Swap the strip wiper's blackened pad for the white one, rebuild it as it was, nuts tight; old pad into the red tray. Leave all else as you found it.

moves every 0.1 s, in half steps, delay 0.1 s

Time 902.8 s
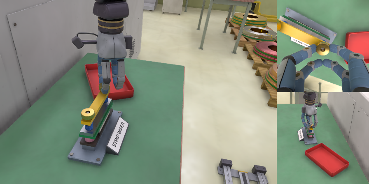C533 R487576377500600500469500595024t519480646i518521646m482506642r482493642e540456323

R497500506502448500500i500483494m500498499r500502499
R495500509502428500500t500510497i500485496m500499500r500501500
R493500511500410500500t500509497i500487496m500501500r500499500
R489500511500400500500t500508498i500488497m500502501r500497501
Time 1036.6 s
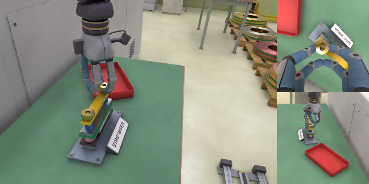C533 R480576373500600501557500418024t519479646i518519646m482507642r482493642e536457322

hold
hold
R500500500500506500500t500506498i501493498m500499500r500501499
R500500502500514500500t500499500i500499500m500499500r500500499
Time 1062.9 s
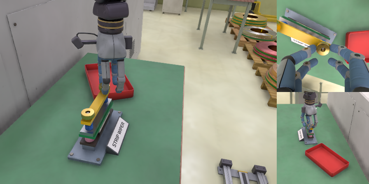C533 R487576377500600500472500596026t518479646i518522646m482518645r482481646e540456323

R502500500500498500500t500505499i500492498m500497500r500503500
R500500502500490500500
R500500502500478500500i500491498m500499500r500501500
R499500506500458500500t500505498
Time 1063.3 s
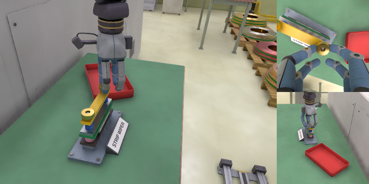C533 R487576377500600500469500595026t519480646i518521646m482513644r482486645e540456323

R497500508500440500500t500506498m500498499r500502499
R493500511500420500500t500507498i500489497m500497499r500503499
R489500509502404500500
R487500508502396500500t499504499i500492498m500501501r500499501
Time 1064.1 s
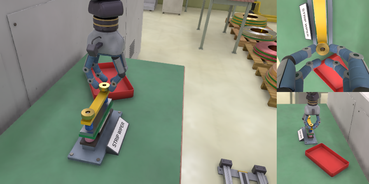C533 R484576380500600500401500514025t519480646i518521647m482511644r482488644e537458326

R484498498502394502500t499510497i500488496m500497499r500503499
R485500494502396502500t499506498i501493498m500502501r500498501
R485500492502396502500t499507497i501492497m500501500r500499500
R488500487500394500500t500509497i501490497m500500499r500500499
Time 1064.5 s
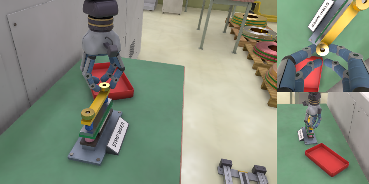C533 R480576379500600500422500437025t519479646i518520646m482510644r482490644e536458325

R492500485500394500500t500506498i501494498m500503501r500497501
R492498487502396500500t500507498i501493498m500501501r500499501
R496500484502396500500t499506498i501495498m500503501r500497501
R500500484500394500500i501494498
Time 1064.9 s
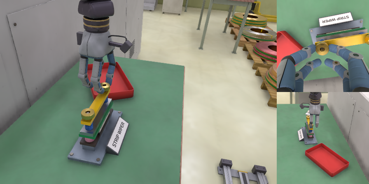C533 R479576377500600500485500401025t519479646i518520646m482512644r482488644e535458324

R500500484500398502500t499507498i501492498m500499500r500501500
R502500486500412500500t500508498i501491498
R503500490500432500500t500506498i501494498m500501500r500499500
R501500494500462500500t500508498i501492498m500500499r500500499
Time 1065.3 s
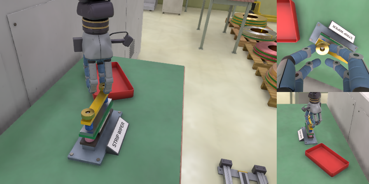C533 R479576374500600500548500413025t519479646i518520646m482511644r482488644e536457322

Rt499506498i501494498m500502500r500498500
R502500500500498500500i501494498
Ri501494498
Rt500507498i501492498m500499500r500501500
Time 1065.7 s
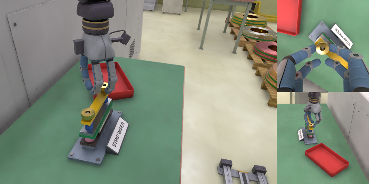C533 R480576373500600500558500418025t518479646i518520646m482513644r482487644e536457322

Rt500504499i501495499m500500501r500500501
R498500500500506500500t500501500i500499500m500500501r500500501
R498500500500514500500t500499500i500501500m500501500r500499500
R498500502500528500500
R497500506500544500500i500501499m500502499r500498499
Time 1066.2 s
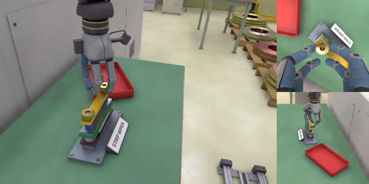C533 R479576373500600500549500413028t519477647i518521647m482513644r482486644e536457322

R497500512500574500500t500499500i500501500
R498500516500600500500t500497500i500503500m500504500r500496500
R500500516498612500500t500493499i500506500m500510501r500491501
R502502516498614500500t500495500m500511502r500490502
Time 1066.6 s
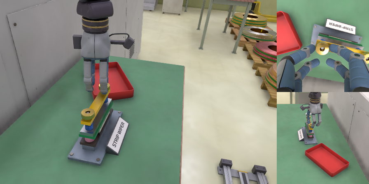C533 R479576376500600500489500401034t519474647i518524646m482517644r482482644e535458324

R506500517498616500500t500498500i500504500m500510502r500491502
R510500515500616498500r500494501
R514500513500616498500r500496501
R513502511500616500500m500502501
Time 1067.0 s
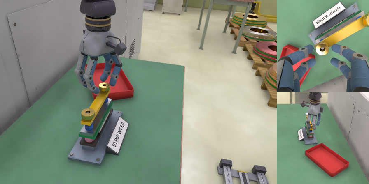C533 R481576379500600500421500439039t519472647i518527646m482527646r482473646e536458325

R515500508498616500500
R516500502498616500500
R518500500500616500500
R518500496500616500500
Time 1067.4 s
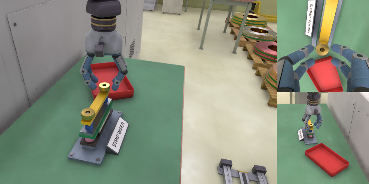C533 R484576380500600500401500516039t519472647i518527646m482528647r482472646e538458326

R515500494498616500500
R515500490498616500500
R513500486500616500500
R508500485500616498500
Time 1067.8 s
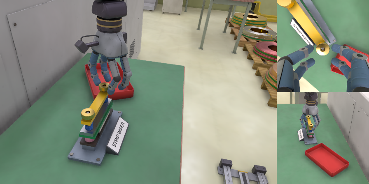C533 R487576378500600500444500583039t519472647i518527646m482528647r482472646e540456324

R504500483498616498500
R502500484498616500500
R500500482500616500500
R496502482500616500500
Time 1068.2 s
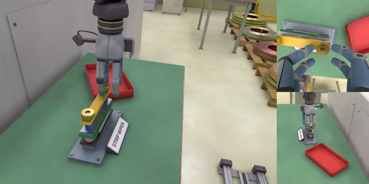C533 R488576375500600500511500599039t519472647i518527646m482528647r482472646e540455323

R492500485500616500500
R488500487498616500500
R484500488498616500500
R483500492498616500500
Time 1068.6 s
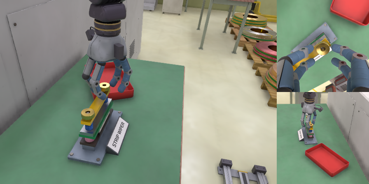C533 R486576372500600500580500560039t519472647i518527646m482528647r482472646e540455321

R483500496500616500500
R484500498500616500500
R484500500498616500500
R484500504498608500500
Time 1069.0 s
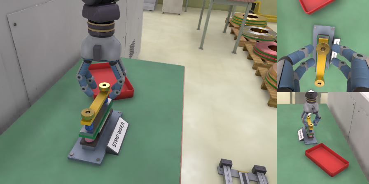C533 R482576371500600500596501473039t519472647i518527646m482528647r482472646e538455321

R491502505498570498500
R496500502500530498500
R500500500500506500500
hold
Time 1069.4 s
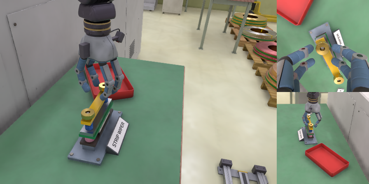C533 R481576372500600500583500444039t519472647i518527646m482528647r482472646e537456322

Rt500502500i500499500m500498500r500501500
Rt500505500i500496500m500495500r500505500
Rt500505500m500495500
Rt500505500i500496500m500495500r500505500
Rt500505500i500496500m500495500r500505500
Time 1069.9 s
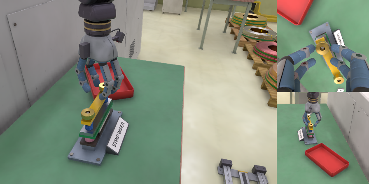C533 R481576372500600500583500445032t519477647i518524646m482524647r482476646e537456322

Rt500505500i500496500m500495500r500505500
Rt500500499i500496500
Rt500503499i500498499m500497499r500502499
Rt500508497i500492497m500492497r500507497
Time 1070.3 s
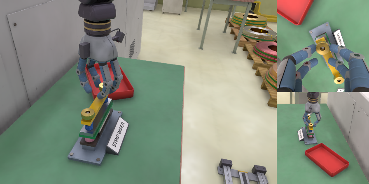C533 R481576372500600500583500445027t519478647i518522647m482519647r482481646e537456322

Rt500513496i500486495m500486494r500513495
R500500500500498500500t500513496i500484495m500486495r500513495
R502500500500490500500t500513496i500484495r500510497
R504500498500480500500
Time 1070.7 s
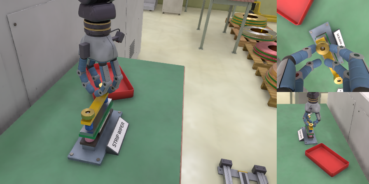C533 R481576372500600500584500445024t518480646i518520646m482508642r482491642e537456322

R506500497500460500500r500502500
R510500497502438500500t500511496i500487496m500499500r500501500
R514500498502414500500t499509497i500489497m500501501r500499501
R516500498500394500500t499508497i500490497m500503501r500497501
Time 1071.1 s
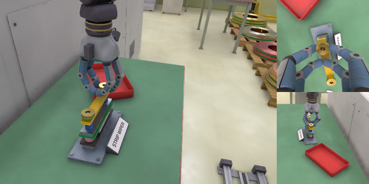C533 R482576372500600500597500476024t519480647i518520646m482507642r482493643e538455321

R518500500500384500500t499507498i500491497m500504501r500496501
R518498502500382500500t499506498i500493498m500504501r500496501
R515498510502382500500t499505498i500494498m500504501r500496501
R512500515502380502500t500507498i500491497m500501500r500499500
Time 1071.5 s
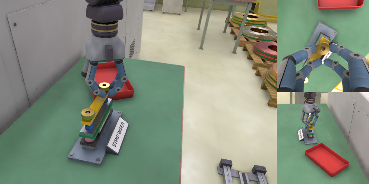C533 R486576372500600500585500553025t519480647i518521646m482510644r482489644e540455321

R510500515500380502500t500508497i500488496m500497499r500503499
R508500515500382500500t500509497i500486495m500495498r500505498
R504500518502382500500i500487496m500496499r500504499
R500498518502380500500t499507498i500489497m500500501r500499500
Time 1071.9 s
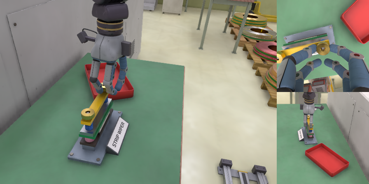C533 R488576374500600500529500596024t519481646i518521646m482509643r482490643e540455322

R498500518502380500500i500489497m500501501r500499501
R494500517500382500500t499506498i501491497m500503501r500497501
R492500515500382500500t499504499i501495499m500506502r500494502
R489500513502380500500i501495499r500495502
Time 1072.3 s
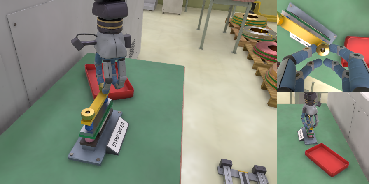C533 R487576378500600500440500580024t519480647i518521646m482509644r482490644e539456325

R485500510502380500500t500504499i501495499
R483500506502382500500i501494498m500501500
R482500502500382500500t500506498i501492498m500499499r500501499
R482500498500382500500t500505498i501494498m500500499r500500499
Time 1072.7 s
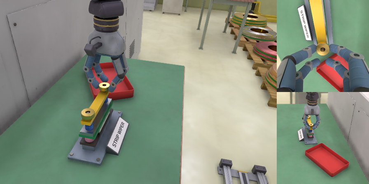C533 R484576380500600500401500510025t519480647i518521646m482514645r482486645e537458326

R482500498500382502500t499506498i501493498m500499499r500501499
R483500492500382502500i501494498
R485498490502382502500t499507498i501493498m500498500r500502500
R486500485502380500500t499509497i501491497m500497499r500503499
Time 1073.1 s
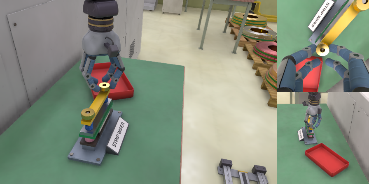C533 R481576379500600500419500442025t519479647i518520646m482513644r482486644e536458326

R490500485502380500500t500510497i501489497m500495499r500505499
R492500483500382500500t500512496i501488496m500494498r500506498
R500498480500382500500t500510497i501490497m500498499r500502499
R500500482500386502500i501489497m500499500r500501500
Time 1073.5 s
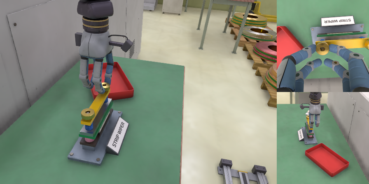C533 R479576376500600500498500400024t520480647i518520646m482508643r482491643e535458324

R502500484500404502500t499509497i501490497m500501500r500499500
R505500489500428500500i501490497
R501500494500460500500t499508497i501491497m500502500r500498500
Ri501492497m500503501r500497501
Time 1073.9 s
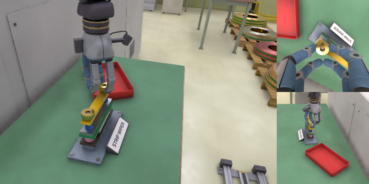C533 R480576373500600500556500417024t519480647i518520646m482508643r482491643e536457322

R500500498500498500500t499507498i502493498m500503502r500497502
Rt499509497i502490497m500499500r500501500
Rt499508498i501491497m500497499r500503499
R500500500500506500500t500503499i500497499m500498499r500502499
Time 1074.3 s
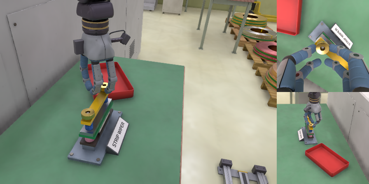C533 R479576373500600500558500418024t519480647i518520646m482509643r482490644e536457322

R500500502500514500500t501500500i500501500m500501500r500499500
R498500504500528500500t500499500
R497500506500544500500i500501500m500503500r500497500
R497500510500574500500t500499500i500501500m500503500r500497500
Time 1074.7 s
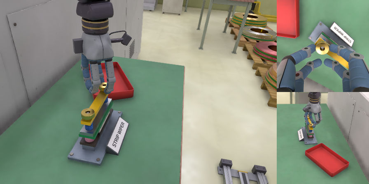C533 R479576374500600500546500411028t519478647i518522646m482510643r482489643e536457323

R498500514500600500500t500497499i500503500m500504500r500496500
R500500516498612500500t500494499i500507500m500511502r500489502
R502500518498614500500t500494499m500513502r500487502
R506500517498616500500t500497500i500504500m500512502r500488502
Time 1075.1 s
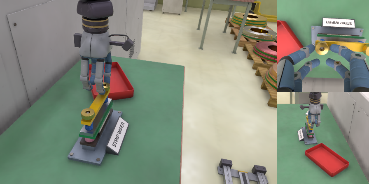C533 R479576377500600500480500402036t519473646i518526646m482517644r482483644e535458324

R510502515500616498500m500508502r500492502
R514500513500616498500t499501500m500505501
R513500511500614500500m500503501
R515500506500614500500
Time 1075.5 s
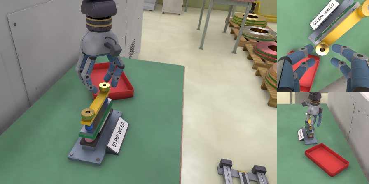C533 R481576380500600500410500456040t518472646i518528646m482527646r482473647e536458326

R516500502498616500500
R518500500498616500500
R518500498500616500500
R515502494500616500500
